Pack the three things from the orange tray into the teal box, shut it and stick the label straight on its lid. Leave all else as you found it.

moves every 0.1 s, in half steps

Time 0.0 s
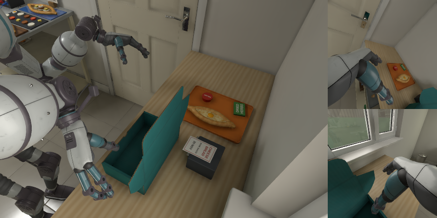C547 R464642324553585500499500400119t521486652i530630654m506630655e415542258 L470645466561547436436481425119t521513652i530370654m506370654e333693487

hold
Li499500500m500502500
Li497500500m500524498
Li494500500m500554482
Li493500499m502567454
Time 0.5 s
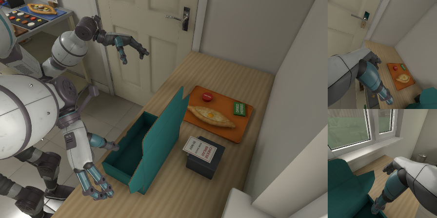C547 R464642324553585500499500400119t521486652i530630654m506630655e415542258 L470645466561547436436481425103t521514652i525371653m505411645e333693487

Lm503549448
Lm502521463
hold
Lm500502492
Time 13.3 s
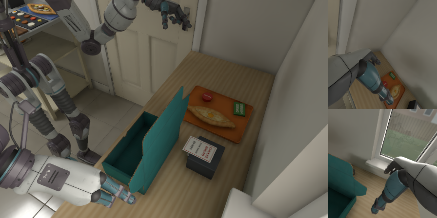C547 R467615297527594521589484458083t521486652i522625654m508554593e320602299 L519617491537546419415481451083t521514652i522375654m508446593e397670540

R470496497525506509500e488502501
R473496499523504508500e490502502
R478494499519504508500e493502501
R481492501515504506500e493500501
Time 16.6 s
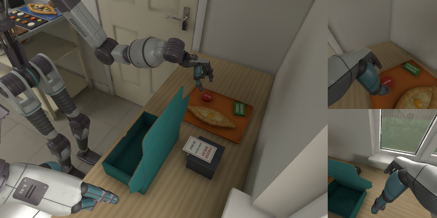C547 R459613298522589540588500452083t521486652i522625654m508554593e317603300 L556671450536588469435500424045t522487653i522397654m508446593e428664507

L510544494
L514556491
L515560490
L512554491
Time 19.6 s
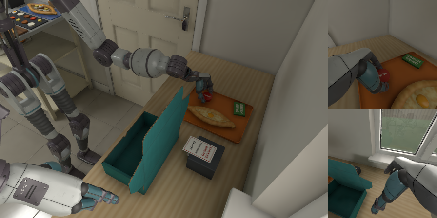C547 R459613298522589540588500452083t521486652i522625654m508554593e317603300 L560688447536588469435500424030t522478653i522409655m509446581e426665505

L489450494
L471448487
L448452479500502500500t501490499i501510499m500499499
L426458469e481508519
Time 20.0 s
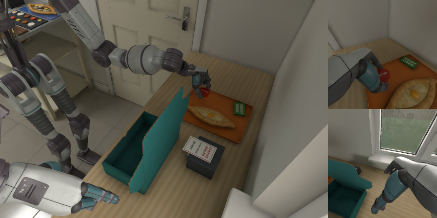C547 R459613298522589540588500452083t521486652i522625654m508554593e317603300 L552678444536588468434500424030t522477653i522409655m509444579e425666504

L411462463502502501500e485506533
L405464461e478510520
L402468459501502503500e467516498
L401466456499502502500e465516493
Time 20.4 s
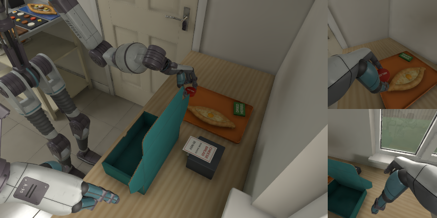C547 R459613298522589540588500452083t521486652i522625654m508554593e317603300 L532670436536588469434500425030t522477653i522409655m509444579e419668508

L404462455499502502500e487506511
L405468453e494502508
L412474448501504503500e487504486
L421482431e482508457
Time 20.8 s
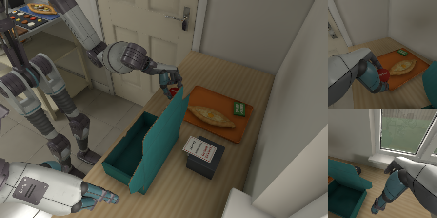C547 R459613298522589540588500452083t521486652i522625654m508554593e317603300 L513664426535588468432500426030t522477653i522409655m509444579e416669508

L434486417e487506441
L440492404e489502431
L447494401500502500500t502490498i501510498e490498426
L447500399e488496425
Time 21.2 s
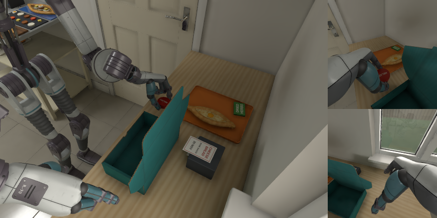C547 R459613297522589540588500452083t521486652i522625654m508554593e317603300 L501662407535588468432500427030t522477653i522409655m509444579e413670494

L449502400499502502500e486494424
L453500398499502502500e488490421
L457506395e492488426
L459510394e523478440
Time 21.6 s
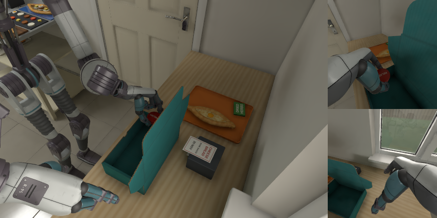C547 R459613298521589540588500452083t521486652i522625654m508554593e317603300 L491663386534588467431500427030t523477653i522409655m509444579e411668478

L461506395e557466453
L463504396e573456457
L462508398499502502500e571450452
L463508400e567446447
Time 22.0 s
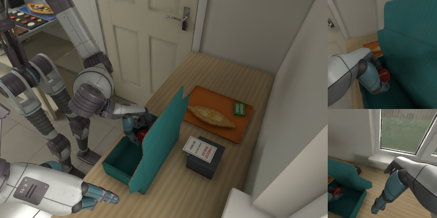C547 R459613298522589540588500452083t521486652i522625654m508554593e317603300 L483664364535588467431501427030t523477653i522409655m509444579e423660468

L465506409e561444446
L472504430e548454458
L483502455e536466472
L493502480e520482488
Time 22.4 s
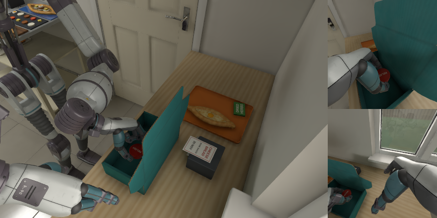C547 R459614297522589540588500452083t521486652i522625654m508554593e317603300 L478665351535588468431501427030t523477653i522409655m509444579e433650459

hold
hold
hold
L505514498e513494505
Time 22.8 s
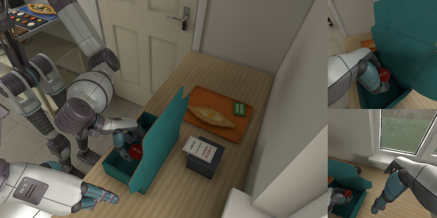C547 R459613298522589540588500452083t521486652i522625654m508554593e317603300 L478665351534588467431500428030t523477653i522409655m509444579e434649458

L514532494e523486508
L526556494e516492509
L532570492e500500504
L530578491e501502503
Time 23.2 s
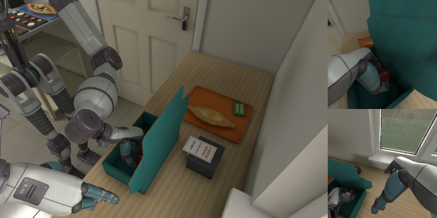C547 R459614298521589540588500452083t521486652i522625654m508554593e317603300 L483678350534588467431500428030t523477653i522409655m509444579e437648459

L528570490e515490501
L523558492e516490500
L516546495e505496498
L506532497
